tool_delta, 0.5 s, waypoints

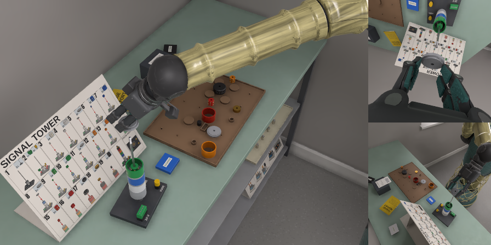R -149 742 707, -51 80 31, -53 -1 -85, 47. Base. Camera 1122, 0 74 68, 100 0 0

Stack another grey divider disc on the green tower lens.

R566504588501499500492 B500500500
